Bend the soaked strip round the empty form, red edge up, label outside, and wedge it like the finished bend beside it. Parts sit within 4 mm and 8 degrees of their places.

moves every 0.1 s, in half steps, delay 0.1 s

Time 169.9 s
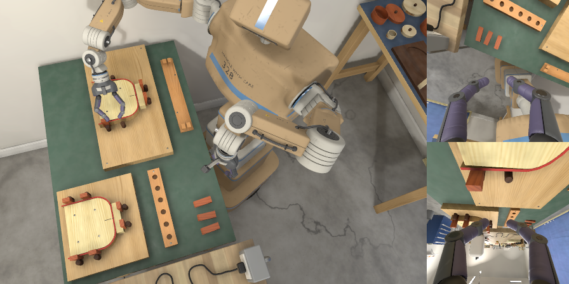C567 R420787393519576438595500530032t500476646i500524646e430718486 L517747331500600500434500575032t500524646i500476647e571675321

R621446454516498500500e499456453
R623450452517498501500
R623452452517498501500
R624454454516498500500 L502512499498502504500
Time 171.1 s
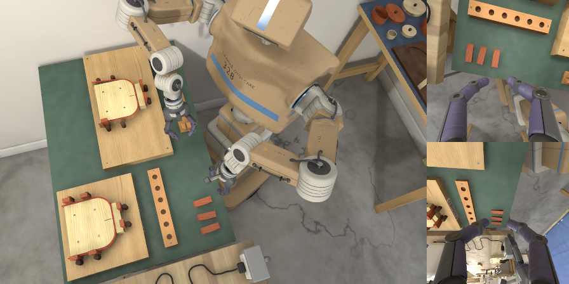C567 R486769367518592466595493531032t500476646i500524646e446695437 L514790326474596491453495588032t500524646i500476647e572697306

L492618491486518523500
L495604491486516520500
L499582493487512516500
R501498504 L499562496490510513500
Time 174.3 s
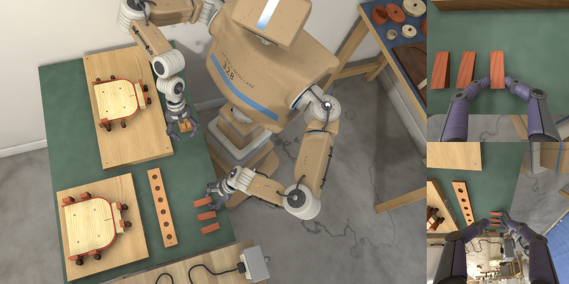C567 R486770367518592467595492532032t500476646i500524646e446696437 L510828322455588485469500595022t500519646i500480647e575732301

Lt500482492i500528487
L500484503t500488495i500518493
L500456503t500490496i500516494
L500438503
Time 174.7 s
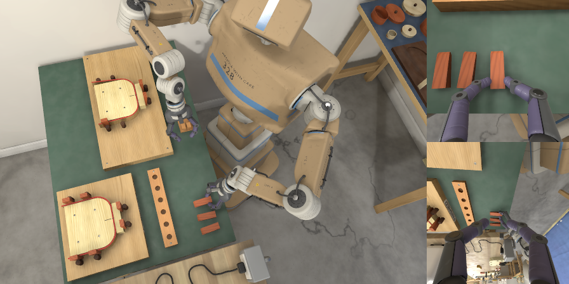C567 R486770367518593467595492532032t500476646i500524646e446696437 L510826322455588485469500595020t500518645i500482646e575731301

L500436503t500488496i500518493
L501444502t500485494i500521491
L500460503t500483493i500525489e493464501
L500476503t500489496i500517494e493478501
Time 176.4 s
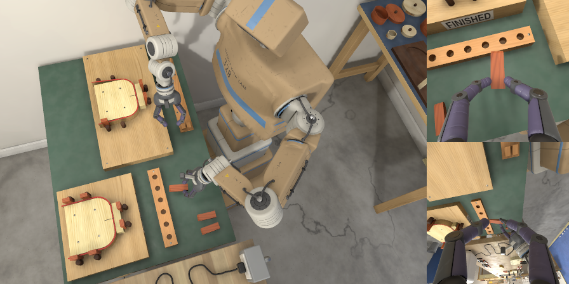C567 R471770384508592463600492502032t500476646i500524646e454696465 L481812334453588499498500600021t500519645i500482646e533720294

B507506429
B507506434
B506505441
B504504450
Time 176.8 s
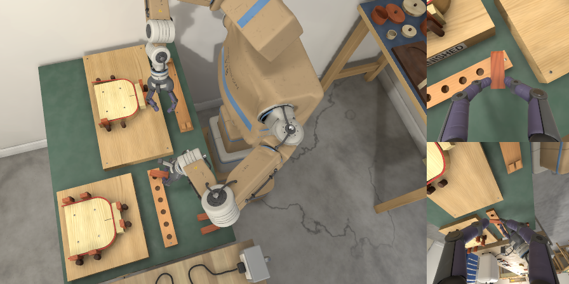C567 R464770396501592462598492484032t500476646i500524646e460696477 L464812345453588508516500599021t500519645i500482646e512720296

B503503463
B502503475
B501501488
hold
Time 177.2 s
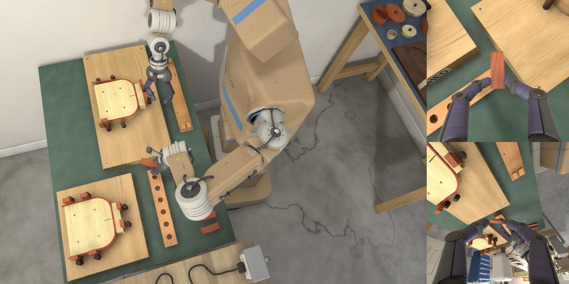C567 R461770405496592462596492472032t500476646i500524646e467696485 L455812355454588513528500596021t500519645i500482646e496720299

hold
L493492514513488497500 B500500500
L481486524528474492500
L472480535536464487500
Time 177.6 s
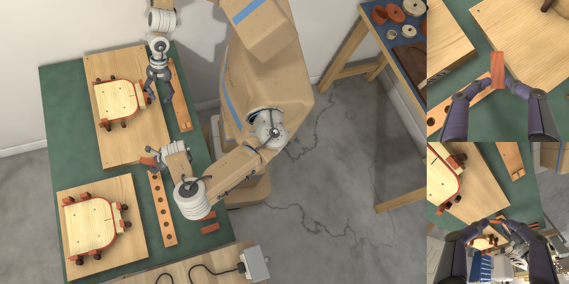C567 R460770406496592462596492472032t500476646i500524646e468696486 L453811357455588517522493597021t500519645i500482646e496720299

L466476543544458483500
L462472548548454479500t500488496i500518493
L462470548549452477500t500486494i500522490
L462468551549454474500t500483493i500525488
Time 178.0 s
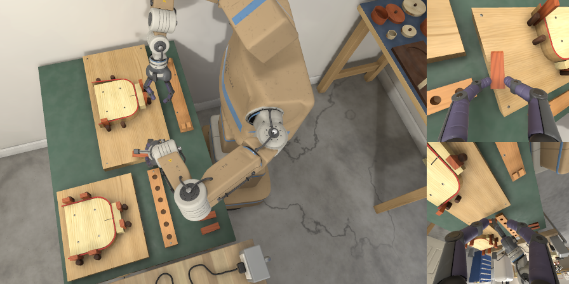C567 R460770406496593462596492472032t500476646i500524646e468696486 L445806366460586532487461591020t500519646i500482646e496722299

L462468551547454472500t500481491i500528486
L459466551546454468500t500478490i500531484
L458466552547456465500t500476488i500534481
L459466554545456464500t500476489
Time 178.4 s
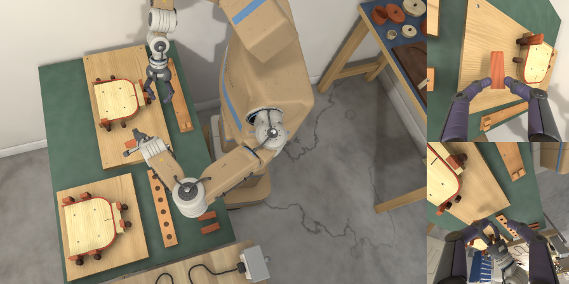C567 R460770406496593462596492472032t500476646i500524646e468696486 L438800376464581546453442566020t500518645i500482646e494725302

L461468552544456462500
L461472550543458461500t500477489
L461474550544460459500
L462478548542462456500
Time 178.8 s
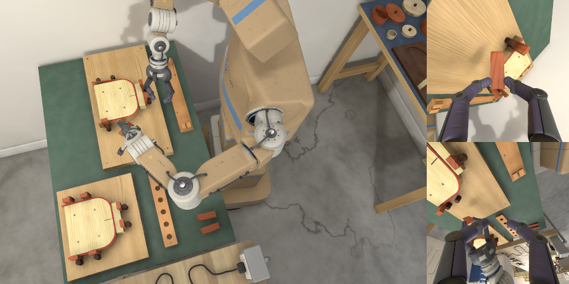C567 R460770406496593462596492472032t500476646i500524646e468696486 L428794388470573561420445526019t500518645i500482646e490730308

L465482546540466455500
L468490543537468455500
L473500536536470456500
L482510526530476464500
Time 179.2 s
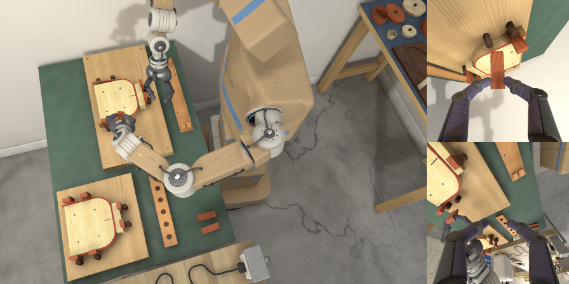C567 R460770406496593462596492472032t500476646i500524646e468695486 L420790398475562575404474489019t500518645i500482646e486736318

L490518513522484473500
L497522505513490484500t500482493i500527487
L501520502505494493500t500489496i500518493
L504512502t500490497i500516494
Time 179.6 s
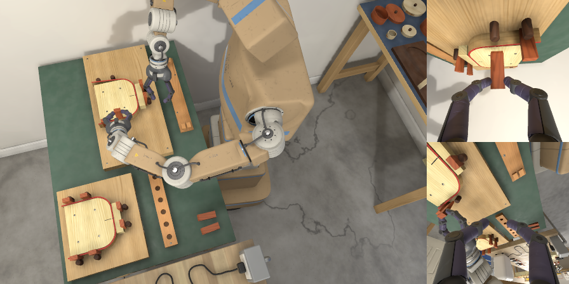C567 R460770406496592462596492472032t500476646i500524646e468695486 L417795402477553582404500473020t500518645i500482646e485742325

L504502502500500500500
hold
hold
hold
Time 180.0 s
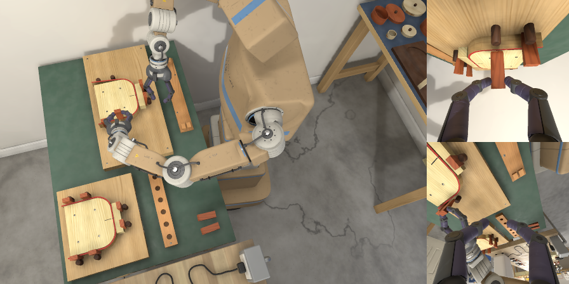C567 R460770406496592462596492472032t500476646i500524646e468696486 L417796402477553582404500473021t500519646i500482646e485743325

hold
L504496499
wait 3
L506508500
L507518502497500500500
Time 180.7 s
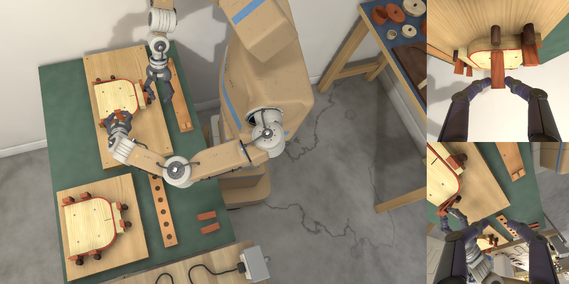C567 R460770406496592462596492472032t500476646i500524646e468696486 L417796402477553582404500473021t500519646i500482646e485743325

L505524503
L504524502
L506524500
L506522500
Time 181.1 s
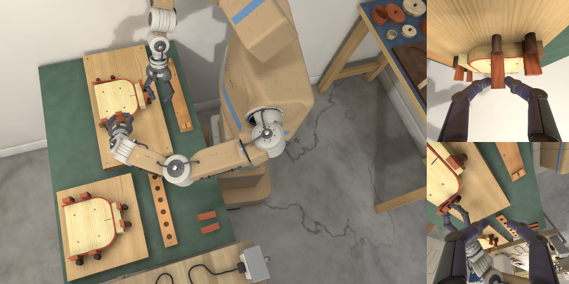C567 R460770406496592462596492472032t500476646i500524646e468696486 L417801402477554581404500473021t500519646i500482646e485745327

L504522502
L504518502
L504508502
L504502499498498501500
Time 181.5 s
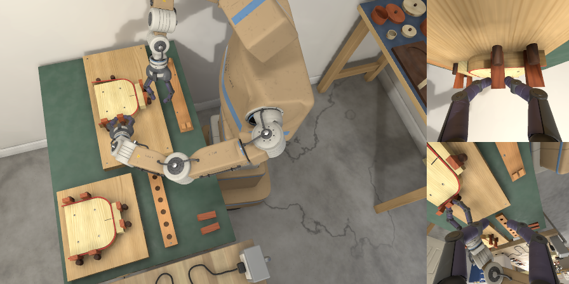C567 R460770406496592462596492472032t500476646i500524646e468696486 L417807402478554581404500473021t500519646i500482646e485747330

Lt500486494i500519492
Lt500483493i500523490
L503500500t500481492i500526488
L503496500t500479491i500530486
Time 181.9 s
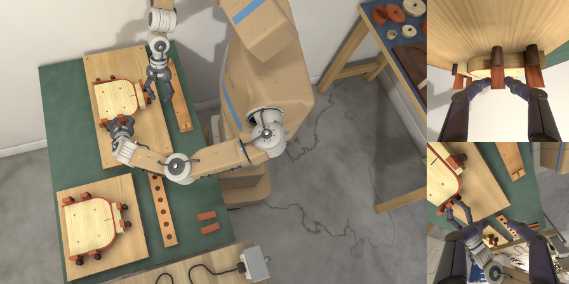C567 R460770406496592462596492472032t500476646i500524646e468696486 L417807402477554581404500472020t500519645i500482646e486747329

hold
Lt500480491
Li500530485
Lt500483492i500526488
Lt500493497i500511496
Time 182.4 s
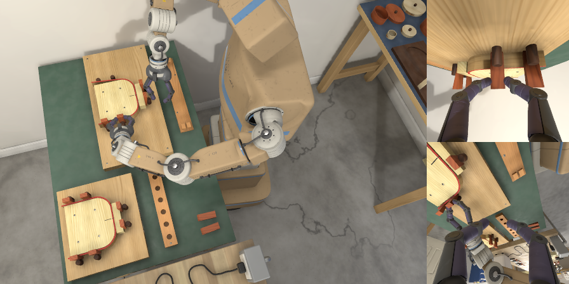C567 R460770406496592462596492472032t500476646i500524646e468696486 L417807402477554581404500472020t500518645i500482646e486747329

Lt500501500i500499500
Lt500503500i500497500
Lt500503500i500497500
Li500498500
hold
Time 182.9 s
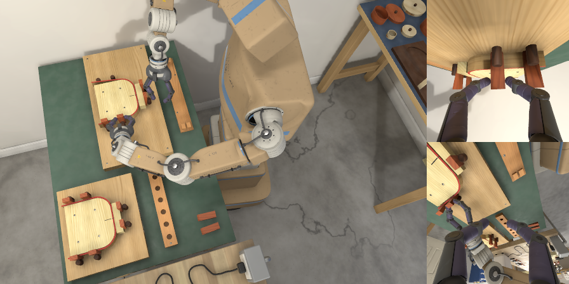C567 R460770406496592462596492472032t500476646i500524646e468696486 L417807402477554581404500472027t500522645i500478646e486747329

L504478502t500502500i500498500
L504456502
L504446502
L506448500
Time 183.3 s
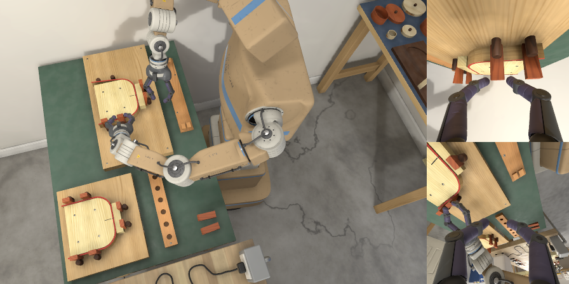C567 R460770406496592462596492472032t500476646i500524646e468696486 L417800402476554581404500472031t500524645i500477646e486744326

L503458500
L503470500
L504482502
hold
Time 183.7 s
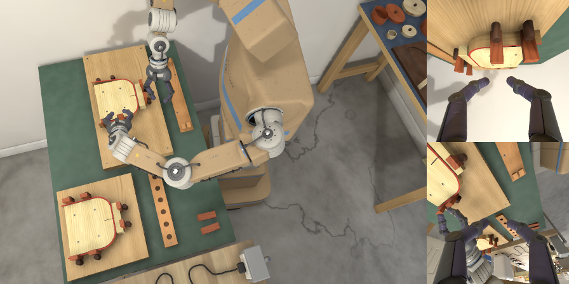C567 R460770406496592462596492472032t500476646i500524646e468696486 L417793402476554581404500472031t500524645i500477646e485741323

hold
hold
B498501500
B490504500
B477510500
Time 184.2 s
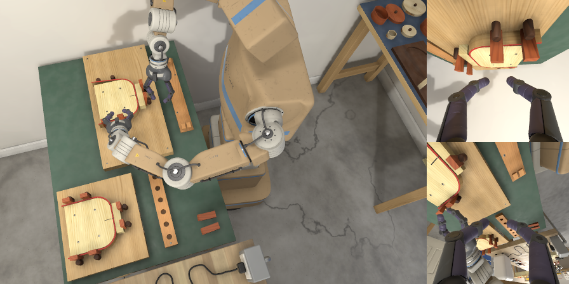C567 R460770406496592462596492472032t500476646i500524646e468696486 L417793402477554581404500472031t500524645i500477646e486741323

B464515500
B454519500
B448522500
B446523500
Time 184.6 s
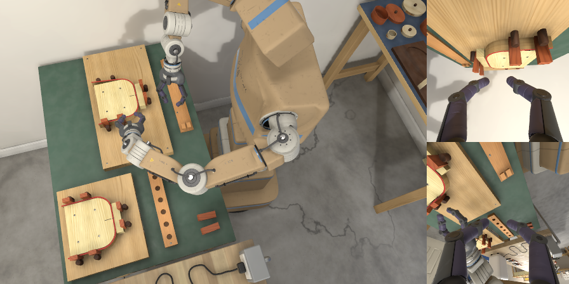C567 R479770401496592462596493472032t500476646i500524646e489695480 L436793397477554581404500472031t500524645i500477646e507742316

B449521500
B455519500
B464515500
B477510500
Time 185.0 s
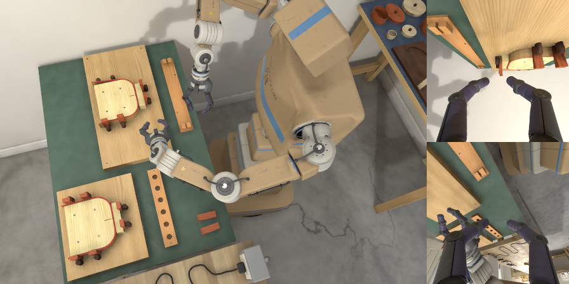C567 R499770395496593462596493471032t500476646i500524646e506696475 L456793391477554581404500472031t500524645i500477646e523741313

B490504500
hold
hold
hold
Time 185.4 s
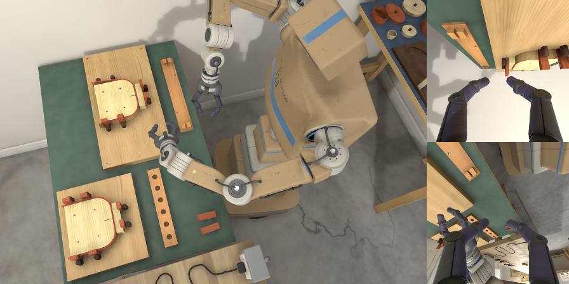C567 R505770393496593462596492472032t500476646i500524646e512696473 L462794389477554581404500472031t500524645i500477646e529741312

hold
hold
hold
hold
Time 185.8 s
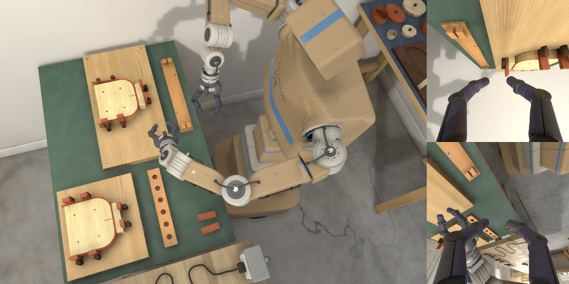C567 R505770393496592462596492472032t500476646i500524646e512695473 L462793389476554581404500472031t500524645i500477646e530741311

hold
hold
L523502475486508512500
L542510445471516525500
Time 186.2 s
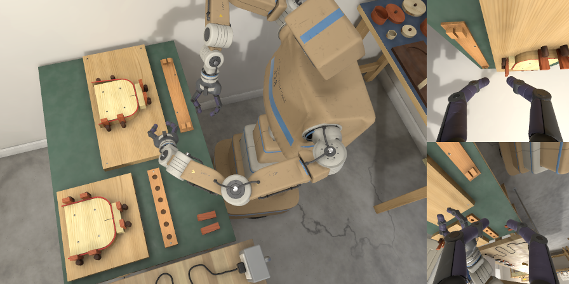C567 R505770393496592462596492472032t500476646i500524646e512696473 L462794389477555580404498473031t500524645i500477646e530741308

L558516421461524534500
L568518407455530539500
L574518396447536540500
L577516394445538537500
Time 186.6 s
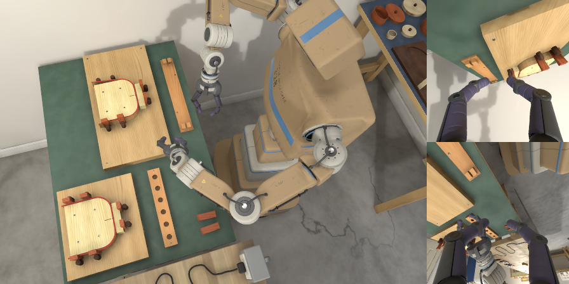C567 R505770393496592462596492472032t500476646i500524646e512696473 L475798370473571565406467497031t500524645i500477646e539735290

L576516395447542533500
L577518394447544530500
L577520394446544526500
L576520392445546521500
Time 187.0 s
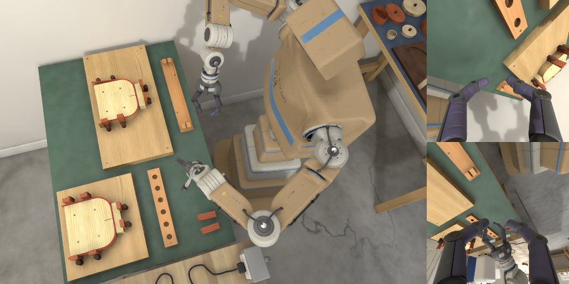C567 R505770393496592462596492472032t500476646i500524646e512696473 L491803346470585542422452540031t500524645i500477646e550728277

L576522392442548518500
L576526395442550516500
L568530404444548511500e533488480
L562534415447546506500e522494486
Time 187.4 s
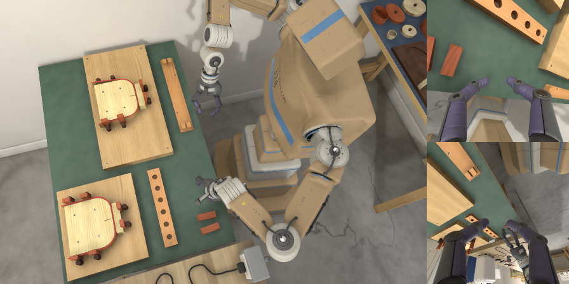C567 R505770393496592462596492472032t500476646i500524646e512696473 L507809322467593516450469581031t500524645i500477646e561725269

L544534438456536504500e509508495
L533534458464528502500
L519526479476520500500
L509520492483512499500
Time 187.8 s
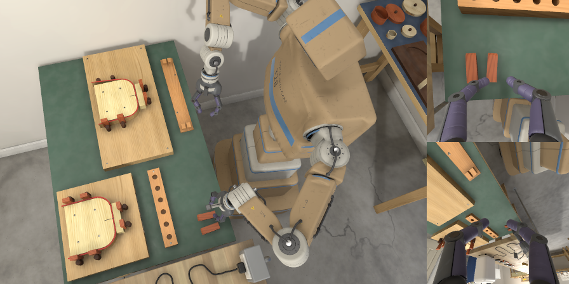C567 R505770393496592462596492472032t500476646i500524646e512695473 L515816309466594497472492596031t500524645i500477646e563726268

L504510499492506499500
hold
L501496502
hold
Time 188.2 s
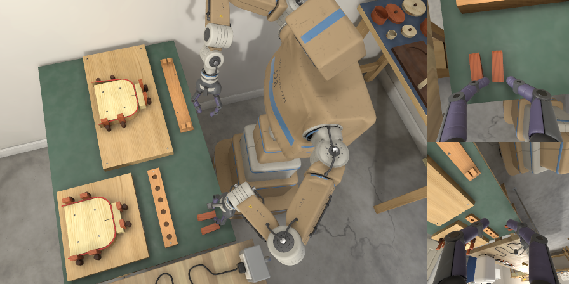C567 R505770393496593462596492472032t500476646i500524646e512695473 L516819308466594493478500598031t500524645i500477646e561728270

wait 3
L501498504
hold
L500496503
hold
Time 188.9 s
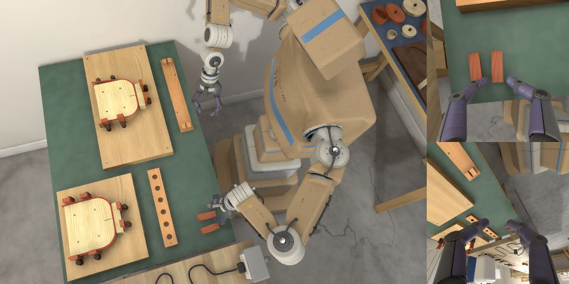C567 R505770393496593462596492472032t500476646i500524646e512696473 L516819308466594493478500598031t500524645i500477646e560728270

hold
L498520501
L496540498
L496540498
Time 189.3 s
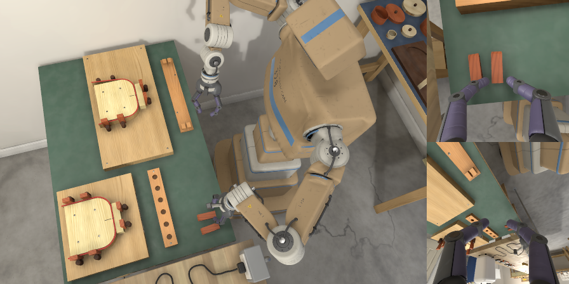C567 R505770393496592462596492472032t500476646i500524646e512695473 L515821308466594493478500598031t500524645i500477646e560729270

L500526500
L501514502
hold
Li500498501
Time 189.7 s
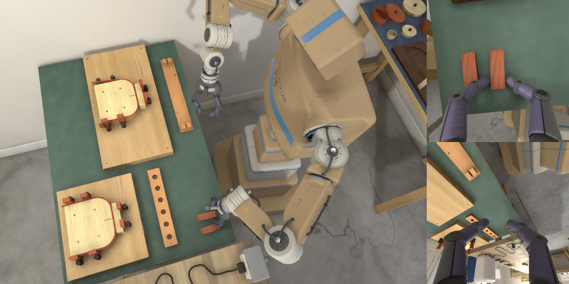C567 R505770393496593462596492472032t500476646i500524646e512695473 L514828307466594493478500598030t500524645i500478646e560732271

hold
Lt500496500i500503501
hold
Li500504500
Lt500496500i500505500
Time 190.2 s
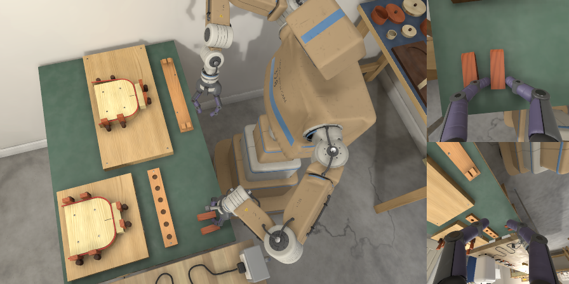C567 R505770393496593462596492472032t500476646i500524646e512695473 L514828307466594492478500598026t500521645i500479646e560733271

Lt500499500i500502500
Lt500492497i500513495
Lt500483493i500527488
Lt500480491i500531485
L503492503t500486495i500522491
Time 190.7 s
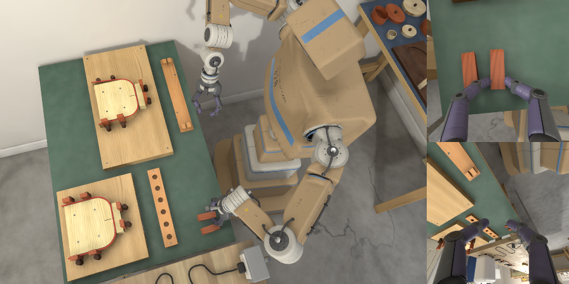C567 R505770393496593462596492472032t500476646i500524646e512696473 L514828307466594492478500598020t500519645i500482646e560733271

L503468503t500491497i500515495
L500444503
L500436503t500489496i500517494
L503440503t500486494i500521491
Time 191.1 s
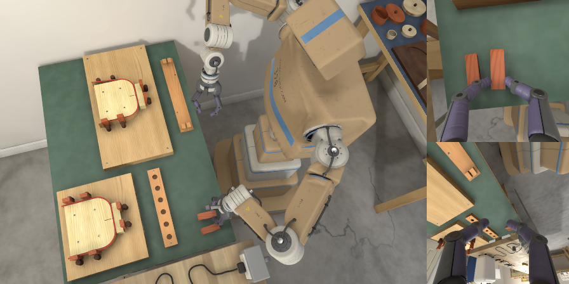C567 R505770393496593462596492472032t500476646i500524646e512695473 L514822307466594493478500598021t500519645i500482646e560730270

L501452502t500483493i500524489
L501468502t500481492i500527487
L503482503t500483493i500526488
Lt500489496i500517494
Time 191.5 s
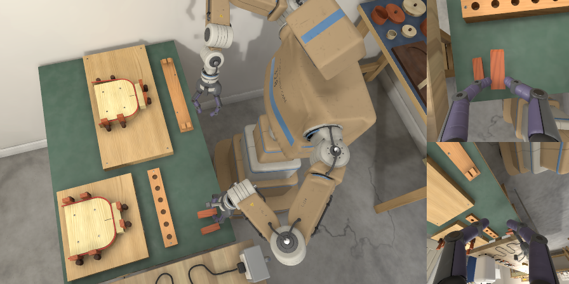C567 R505770393496592462596492472032t500476646i500524646e512696473 L514812307466594493478500598020t500519645i500482646e561724269

Lt500491497i500515495
hold
Li500515494 B500500499
B503500493
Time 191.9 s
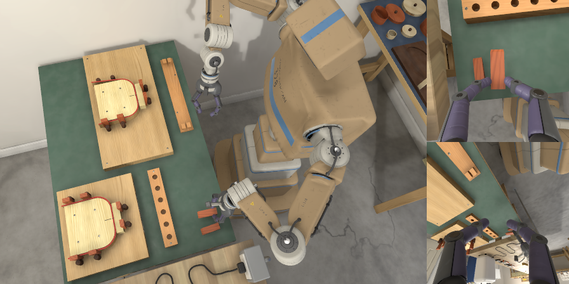C567 R505770393496593462596492472032t500476646i500524646e512696473 L514811308466594493478500598021t500519645i500482646e561724269

B509501482
B516501468
B523501456
B528502445
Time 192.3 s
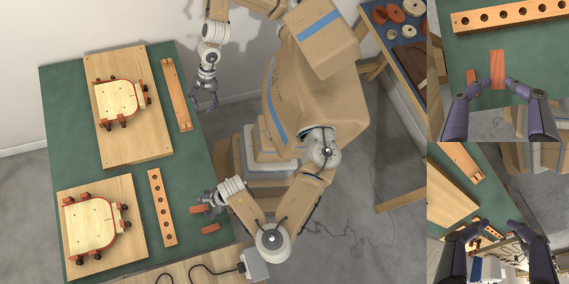C567 R498770400493593463593493463032t500476646i500524646e512696479 L500811314465594496487500599021t500519645i500482646e542724272

B532502436
B536501429
B538501426
B538501425
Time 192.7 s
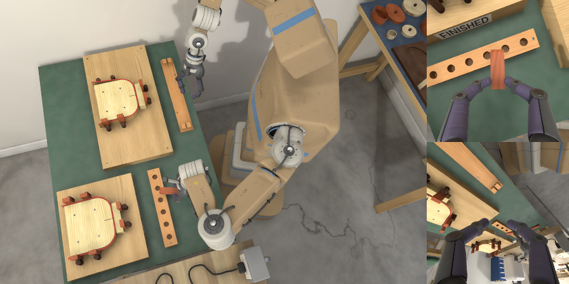C567 R484770418485593465583492445032t500476646i500524646e515696493 L468812334466594503508500600021t500519645i500482646e501724284

B537501427
B536502428
B532502437
B529501444
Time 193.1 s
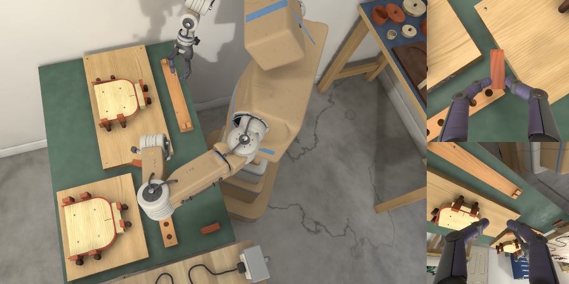C567 R475770437479592468571492430032t500476646i500524646e519696503 L444812357467594509526500596021t500519645i500482646e471724299

B522501456
B516501467
B510501481
hold
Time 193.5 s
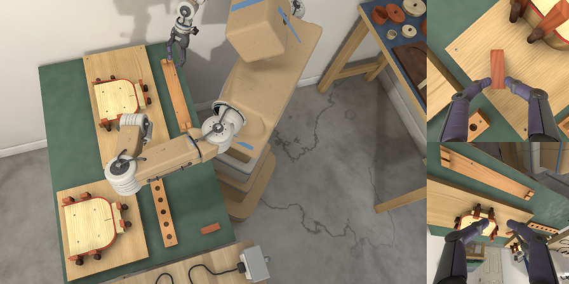C567 R472770450475592471562492422032t500476646i500524646e524695512 L430811375468594513538500592021t500519645i500482646e446724317

hold
hold
hold
hold
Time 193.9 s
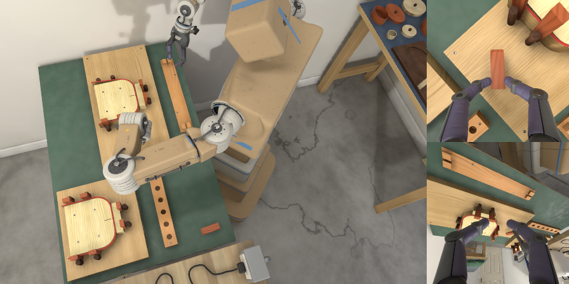C567 R472770450475592471562493422032t500476646i500524646e524695512 L430811375468594514539500592021t500519645i500482646e446724317

L493472519507488499500
L486446539516476497500
L475428563526462493500
L467422581532452491500
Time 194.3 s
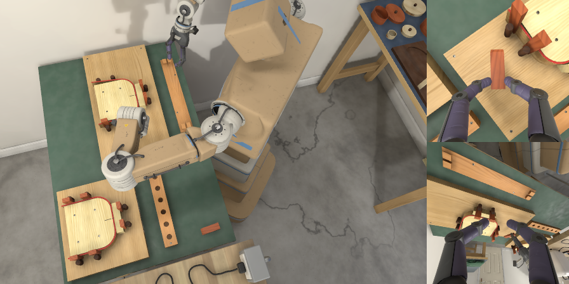C567 R471770450475593471562492422032t500476646i500524646e524696512 L427805380468593517527492596021t500519645i500482646e445722318

L460428595538444489500t500488496i500516494
L459444599541442486500t500486494i500520492
L457458603541442483500t500483493i500524490
L457468606542442482500t500481491i500527487
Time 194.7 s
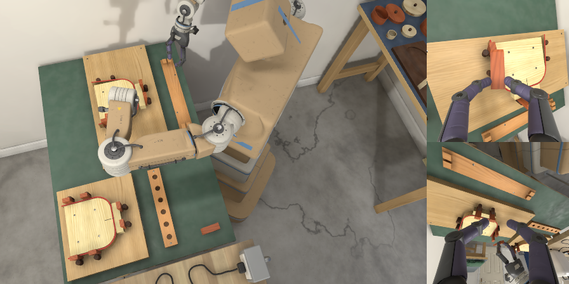C567 R471770450475593471562492422032t500476646i500524646e524695512 L418791401467590530484464592020t500519645i500482646e442717327

L455478607543444479500t500479490i500531484e486512560
L455486607544444478500t500477489i500534482e488518560
L455494604541446478500
L454502603542448475500
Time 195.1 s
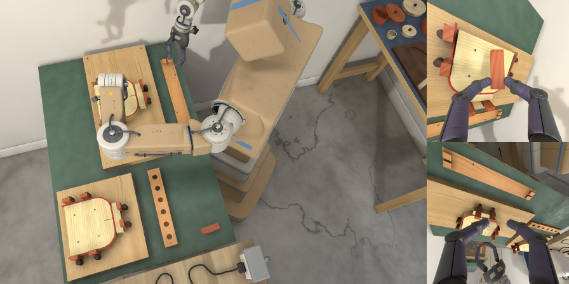C567 R471770450475593471562492422032t500476646i500524646e523695512 L408787425467584543443446561019t500518645i500482646e439719340

L456506602542448472500
L459512596543450471500
L462516588540452470500
L466522577538456470500
